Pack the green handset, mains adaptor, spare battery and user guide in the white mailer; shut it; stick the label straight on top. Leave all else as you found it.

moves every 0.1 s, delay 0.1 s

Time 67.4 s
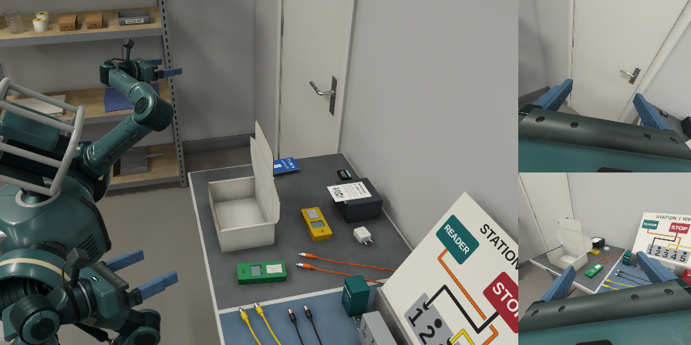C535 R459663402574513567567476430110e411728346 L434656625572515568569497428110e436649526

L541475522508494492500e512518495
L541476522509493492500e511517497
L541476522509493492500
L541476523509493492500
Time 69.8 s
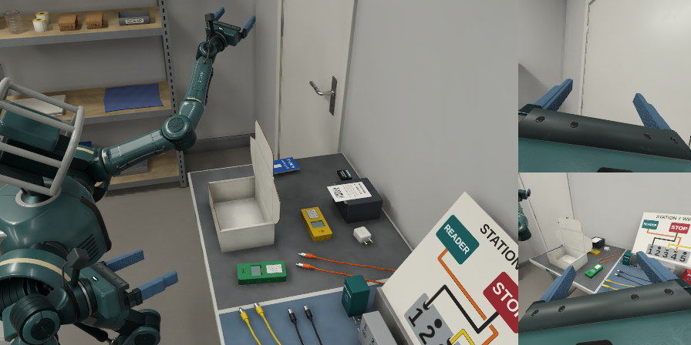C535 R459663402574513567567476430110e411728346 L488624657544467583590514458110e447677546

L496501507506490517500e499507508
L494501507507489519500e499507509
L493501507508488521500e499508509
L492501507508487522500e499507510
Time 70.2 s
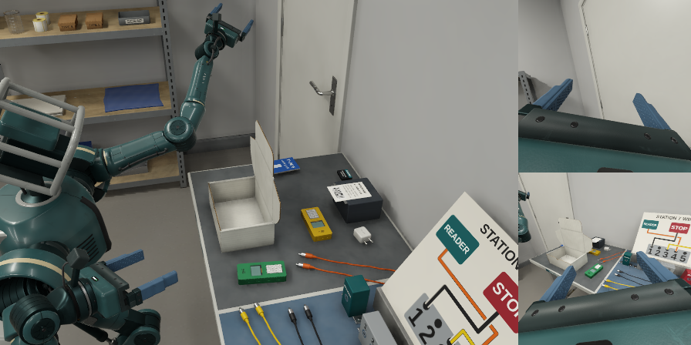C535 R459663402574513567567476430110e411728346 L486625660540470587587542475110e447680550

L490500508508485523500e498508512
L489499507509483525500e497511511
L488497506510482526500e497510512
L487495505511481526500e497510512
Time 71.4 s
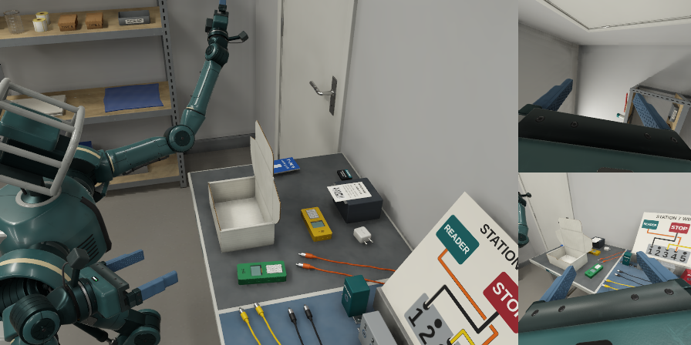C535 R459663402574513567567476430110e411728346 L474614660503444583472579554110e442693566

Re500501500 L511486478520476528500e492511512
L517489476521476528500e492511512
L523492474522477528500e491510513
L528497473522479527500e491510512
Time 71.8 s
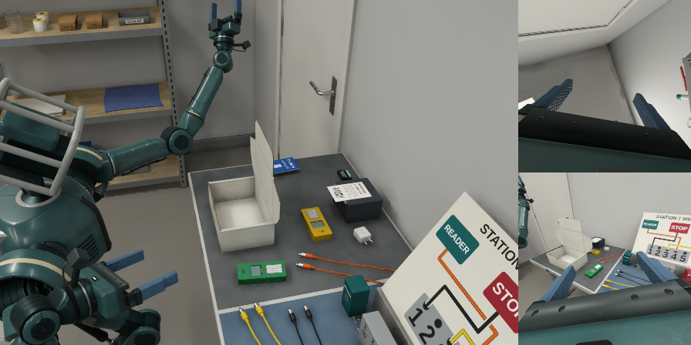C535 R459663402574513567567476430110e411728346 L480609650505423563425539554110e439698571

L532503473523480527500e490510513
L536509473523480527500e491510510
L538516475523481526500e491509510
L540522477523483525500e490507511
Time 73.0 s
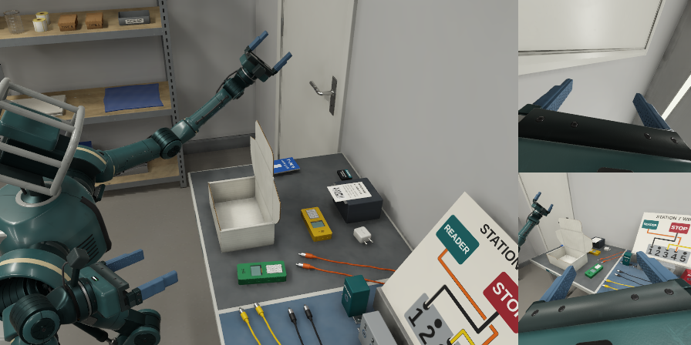C535 R459663402574513567567476430110e411728346 L523642628573432507436429472110e428708583

L515535501512494515500
L513532502510495513500
L510528503509495511500
L507522503508496509500
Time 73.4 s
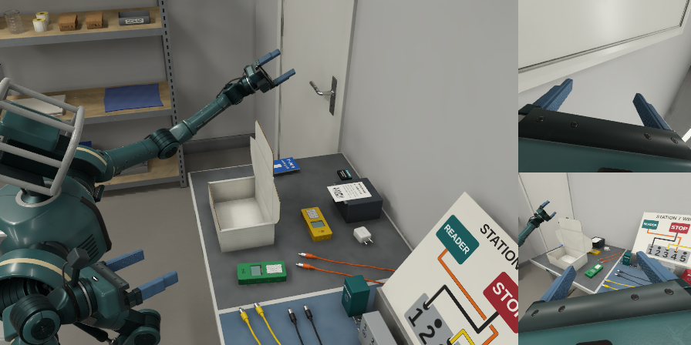C535 R459663402574513567567476430110e411728346 L530657628586448503456423454110e425710585

L505517502506498507500
L503512502503499505500
L501507501501499502500
hold
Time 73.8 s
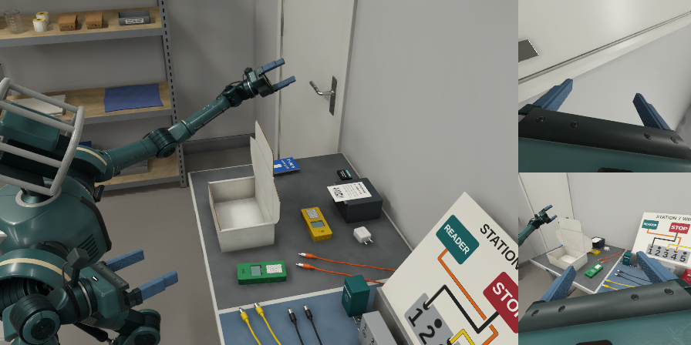C535 R459663402574513567567476430110e411728346 L531663629590456503464423446110e424710587

hold
R502503502500500501486 L500500499501500502481
R514515511503500503500 L497503495503501507500
R526529521505500506500 L494506490506501513500e477497517
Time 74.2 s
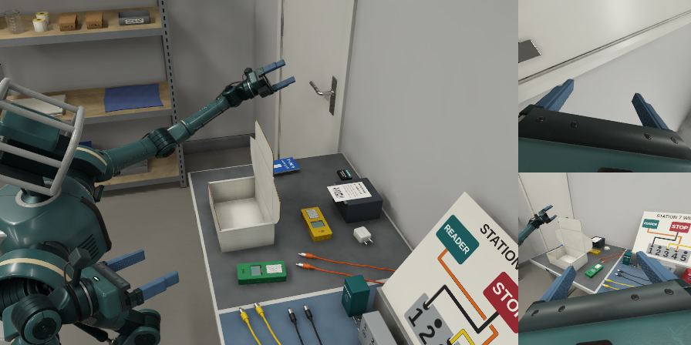C535 R460664403574513566567477430106e411728346 L531664629591458502466423445101e423710587

R531534527505500509500 L493509488507501516500e473492519
R532533530503501511500 L492509487507501517500
R532529533500504512500 L491509488507502517500
R531526534497506514500e518474495 L491511489507502517500
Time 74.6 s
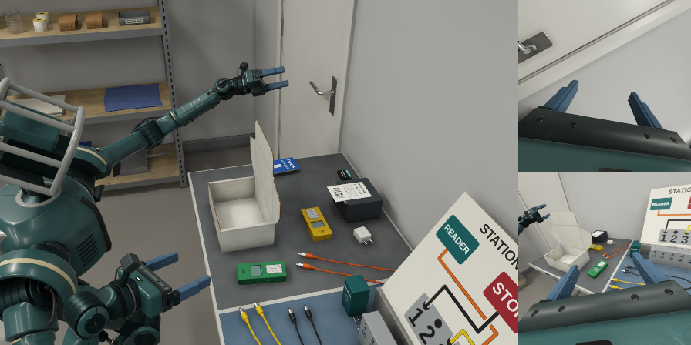C535 R473678415572520567569491428096e412734349 L528667623598481498483424438091e412706595

R527522533495507515500e539478510 L491510490507501517500
R524517533495508515500e549480520 L491509489507501516500
R520514533494509515500e550477525 L490508489507502516500
R517512533493509515500 L490509489507502517500
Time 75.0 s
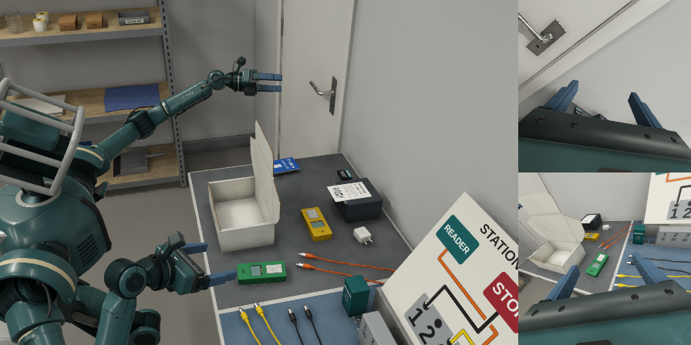C535 R485687430571540557563500422096e426724352 L524671618600506495500429430091e405699599

R514511533493510515500 L490509489507501517500
R512512532493510514500 L489509489508501516500
R510513531493510514500 L489508490508502516500
R508515529493510514500e526475533 L489508490507502517500
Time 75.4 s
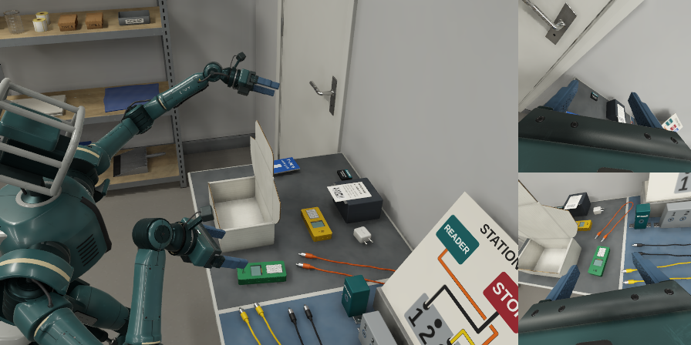C535 R491693445567561542550504414096e445714367 L519675614595531495515439422091e403694599

R507518526493510514500e518469524 L489508489507501517500
R506520523494510514500e513470519 L488507489507501516500
R507522519495511514500e511474519 L488508489507501516500
R508524516495511514500 L489508490507501517500
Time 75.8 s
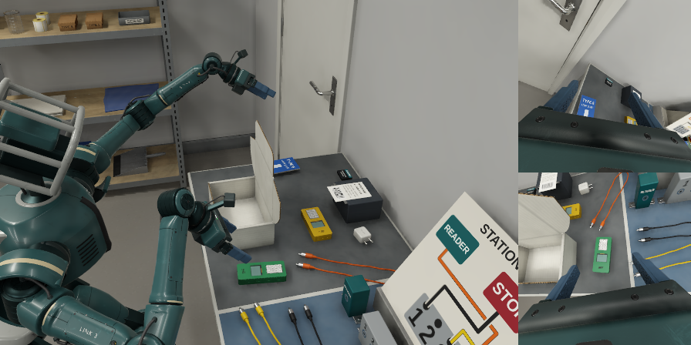C535 R494701456557578525535504406096e454702379 L514678609584553498527453416091e405690598

R509525512495511514500 L489507490508502517500
R510525510496511513500 L488507490508502517500
R510523509496510512500e502468511 L487507490507501517500
R509519507496509511500e500462507 L487506490507501516500
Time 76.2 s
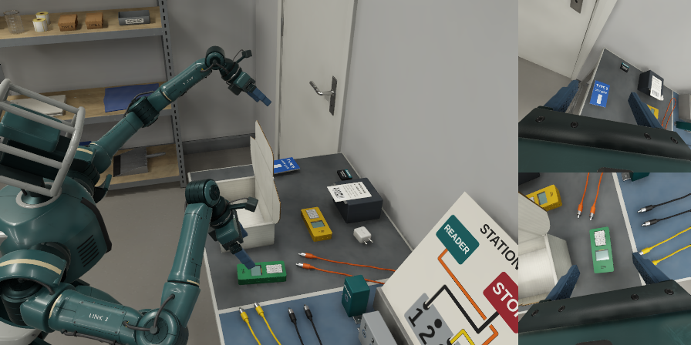C535 R498712462542590510518503402096e459699390 L509682605568573503535471411091e410685595

R507510503497507507500 L487506490507501516500
R503507503499503504500 L488507490507501517500
L488506490507501517500
R500500500500501500500 L487505490507501516500
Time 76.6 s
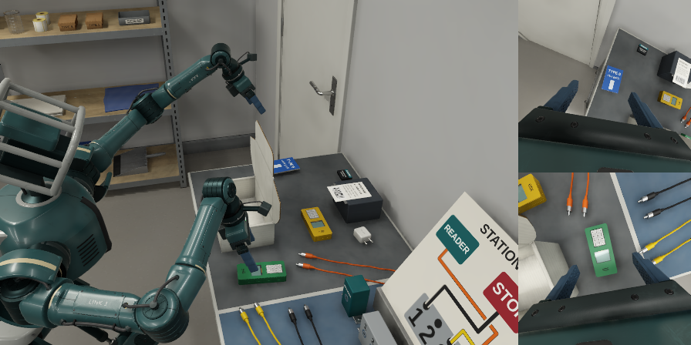C535 R501717463534594503510500400096e459690394 L504685600548587511538490408091e415680591

R500500500 L491503494505501510500
hold
L500500500500500501500
L500500500
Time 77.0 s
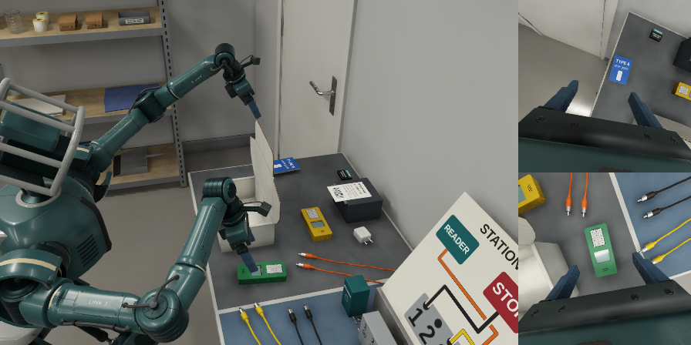C535 R500717463534594503509500400096e459690394 L501686598537591516538500407091e418677589

R501502500500499500486
R503515504
R507531508500499500500
R509536507
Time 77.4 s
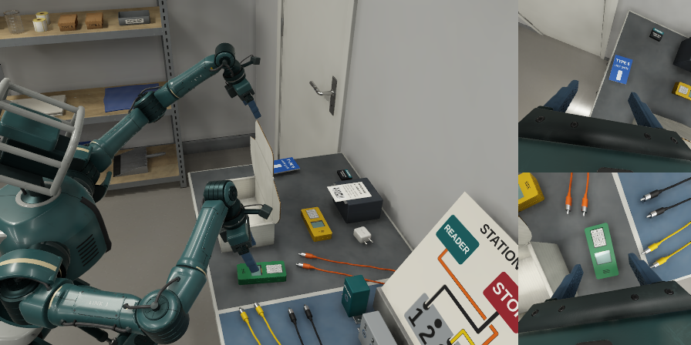C535 R501721464534594503510500400082e459691394 L500686598537592515538500407091e418677588

R509531504500499500500
R508524501
R506517500
R503510500
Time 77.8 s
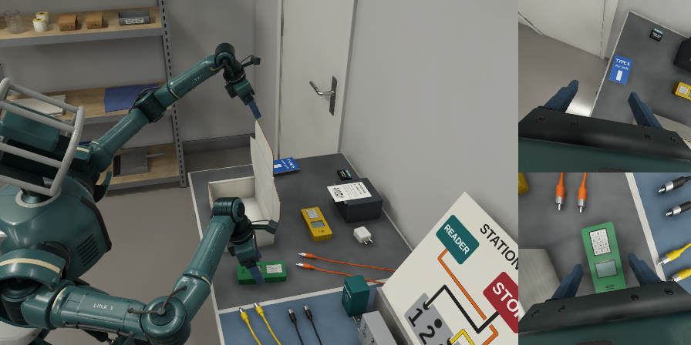C535 R505734466533594504511500401082e460698395 L501686598537592515538500407091e418677588

hold
hold
hold
R500499500500500500463
hold
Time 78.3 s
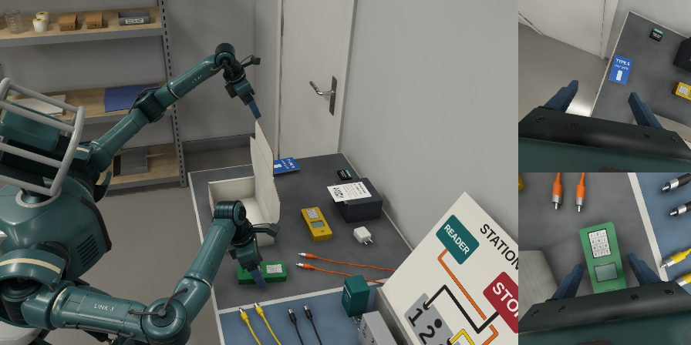C535 R506735466534594504511500401081e460699395 L501686598537592515538500407091e418677588

R500500500
hold
hold
hold
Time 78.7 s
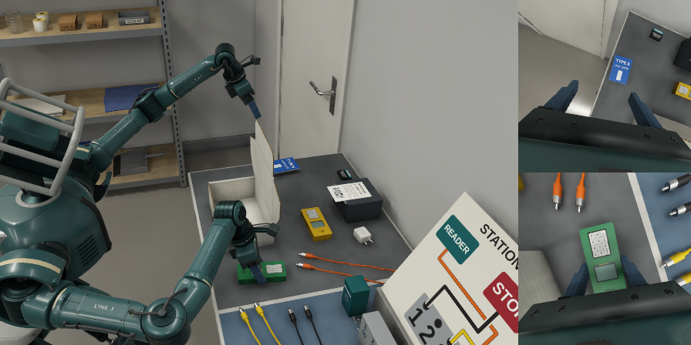C535 R506735466534594504511500401056e460699395 L501686598537592515538500407091e418677588

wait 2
R500482500
R499463500
R497453498
R493455494
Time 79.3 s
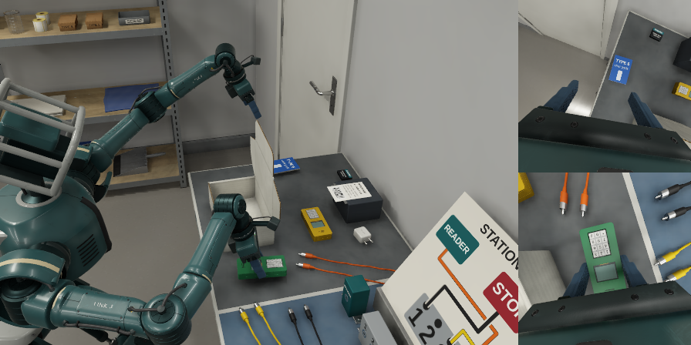C535 R506728466534594504511500401055e460695396 L501686598537592515538500407091e418677588

R485460492500498500500e495477491
R479468496500497500500e494474491
R481480515500497500500e498479507
R487491537500497500500
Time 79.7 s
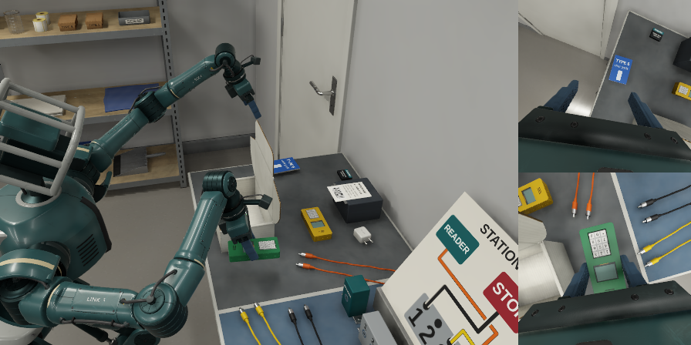C535 R500711464534594504514500401055e458685394 L501686598537592515538500407091e418677588

R492497548500496500500
R494499549500497500500
R496500549500497500500
R496501549500497500500
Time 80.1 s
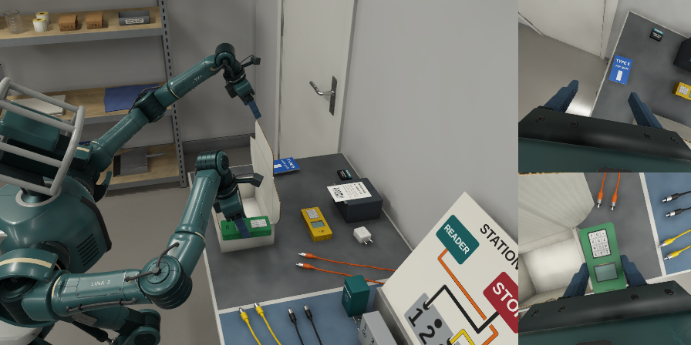C535 R495708482533594506518500402055e460680409 L501686598537592516538500407091e418677588

R496502546501497499500
R497501540501498499500
R498500526
R499499513
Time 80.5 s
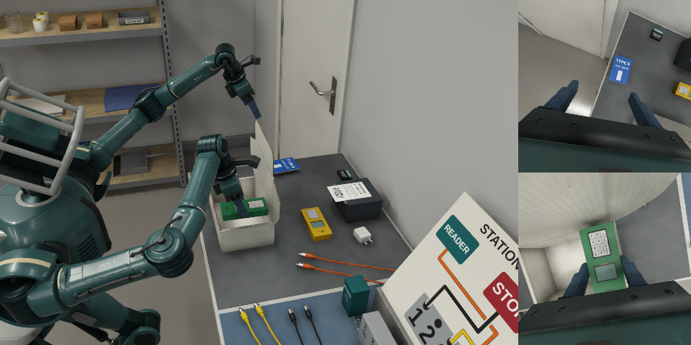C535 R493709502533594507522500402055e458679427 L501686598537592516538500407091e418677588

R500499504
R500500501500499500500
hold
R500500500
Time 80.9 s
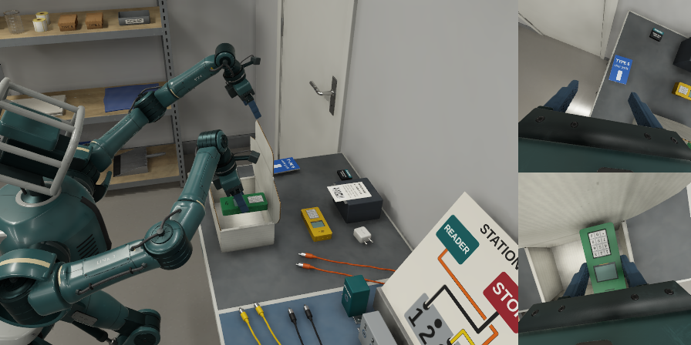C535 R493709505533594507523500403055e457678431 L501686598537592515538500407091e418677588

hold
hold
R497515504
R495530507500499500500
R497536505
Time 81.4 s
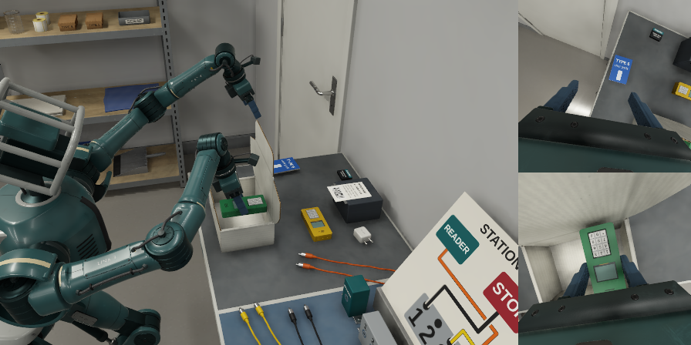C535 R492714506533594507523500403055e458680431 L500686598537592515538500407091e418677588

R500533501
R501531500
R502529500
R504524501
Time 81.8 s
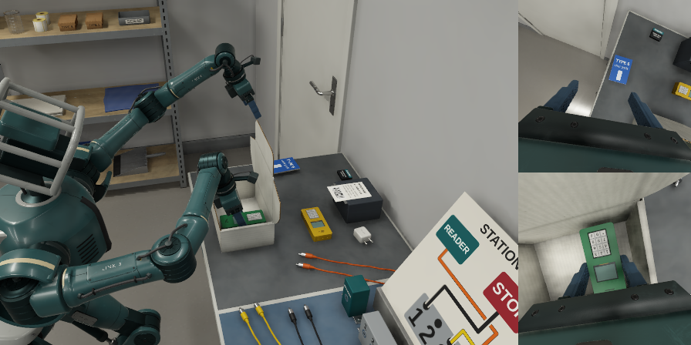C535 R492728507532594508524500403055e460687430 L501686598537592515538500407091e418677588

R505518501500500500510
R503509501
R501502500
hold
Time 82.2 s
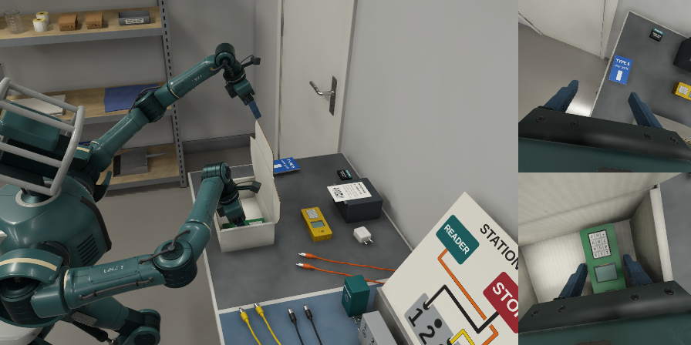C535 R494735508532594508524500403065e460692430 L501686598537592515538500407091e418677588

hold
hold
R500482500
R500464500
R499456500
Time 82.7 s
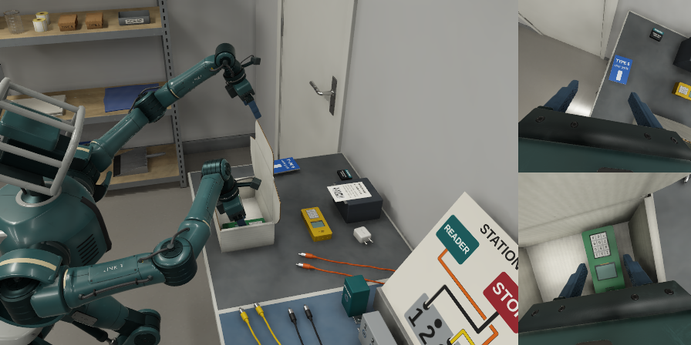C535 R494729507533594508524500403065e460690430 L501686598537592515538500407091e418677588

R499457500
R497457500
R494456499
R488456497
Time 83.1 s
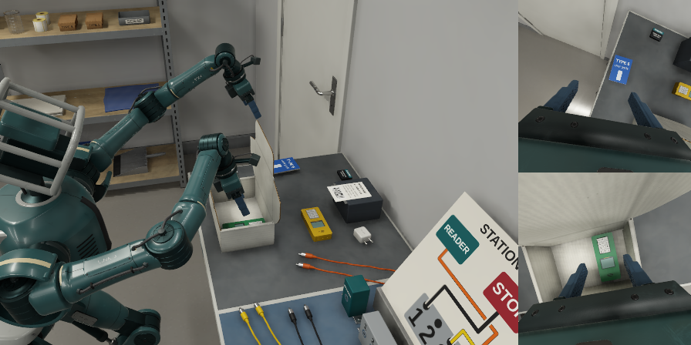C535 R493710507532594508524500403065e457680432 L501686598537592515538500407091e418677588

R483457496
R481458496e489471498
R480458496501500500500e486466496
R479457495e483464496
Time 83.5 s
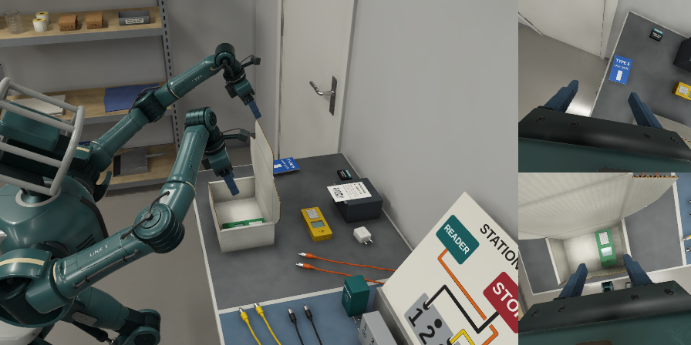C535 R485692506533594508524500403065e454669432 L501686598537592515538500407091e418677588

R481460495e481466498
R488475497e487478499
hold
hold
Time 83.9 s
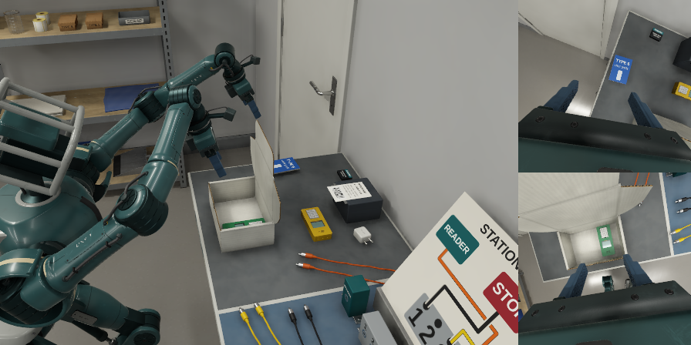C535 R479678504533594508524500403065e447655431 L500685598537592515538500407091e418677588

hold
L500500500
B503500506
B507500518
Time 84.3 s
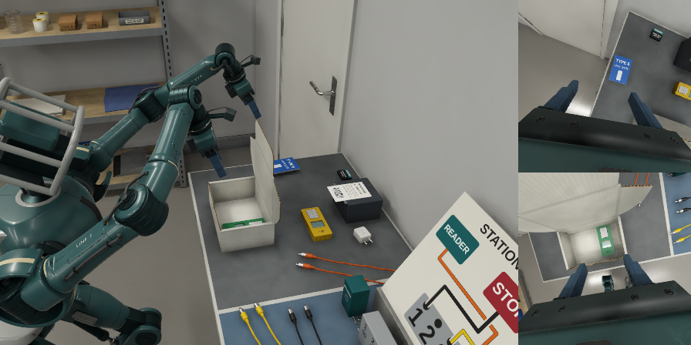C535 R479678504533594508524500403065e447655431 L500686598537592516538500407091e418677588

B513500531
B518501542
B522501552
B525501561
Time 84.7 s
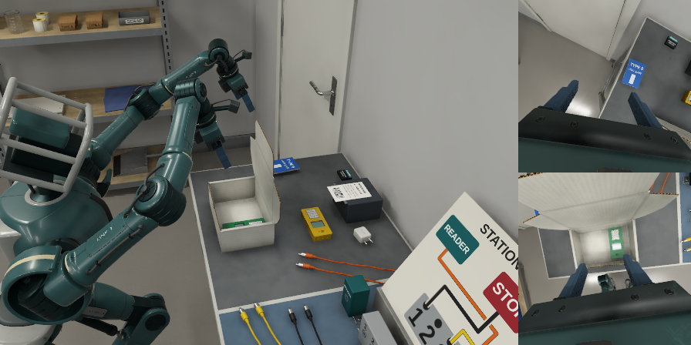C535 R481678516532594512534500406065e455655438 L493686612535592519547500412091e413677593

B528501568
B530502573
B531502575
B531502575
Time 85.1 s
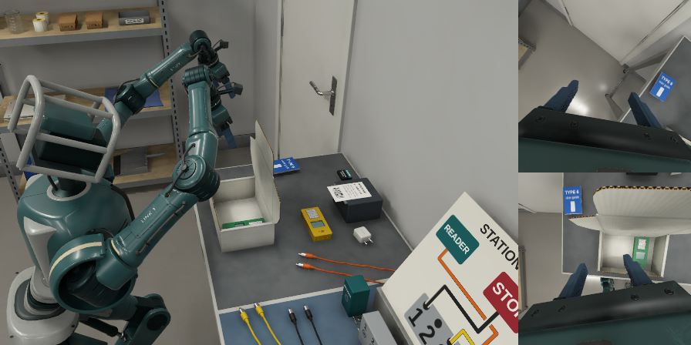C535 R481678541528594518553500415065e471655459 L472686638531592526565500424091e398677601

B530502574
B529502570
B526502564
B523501555
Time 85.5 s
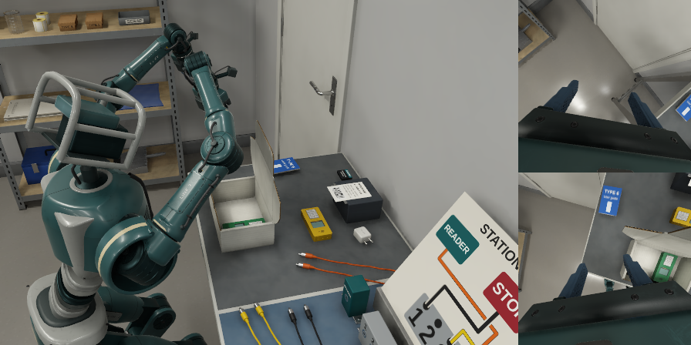C535 R475678567524594523570500429065e483655485 L445686659524592532580500440091e381677608

B519501546
B514501535
B509500523
B504500510
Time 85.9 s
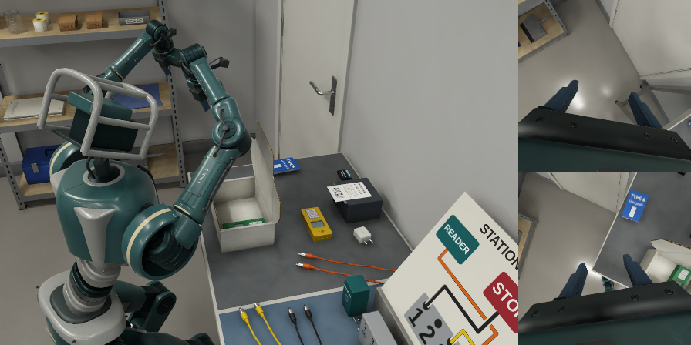C535 R469679581521594526579500438065e488655503 L427686669520592535587500451091e369677609

hold
hold
hold
hold
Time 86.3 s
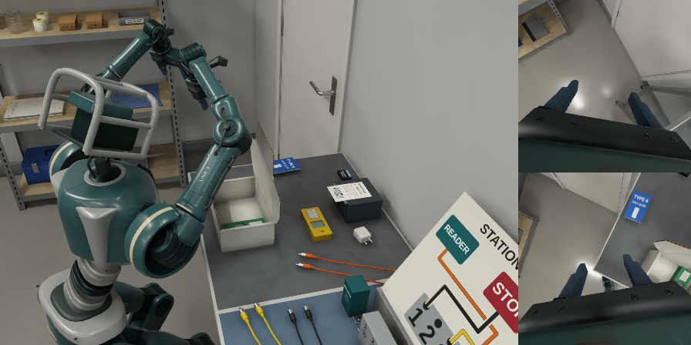C535 R468678582520594527579500439065e489655505 L426686669519592535587500451091e368677609

R505493479500497500511e515492481
R510486458500494500500e529486463
R513483448500493500500e530484454
R512484449500493500500e525485453
